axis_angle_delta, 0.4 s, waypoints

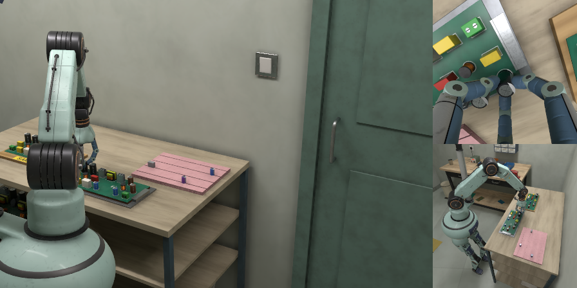R 436 321 52, -1 2 -100, 85 52 0, 17, tips 0 -16 145, 15 10 145, -14 8 145. Base. Camera -923 -955 918, 81 43 -40, 47 -88 1

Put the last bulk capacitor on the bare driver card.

rotation: -0.84 0.53 -0.12 0.2; gripper: 1.5; thumb: 0.0 -0.2 0.0; index: 0.1 0.1 0.0; middle: -0.1 0.1 0.0
base: 0.0 0.0 0.0
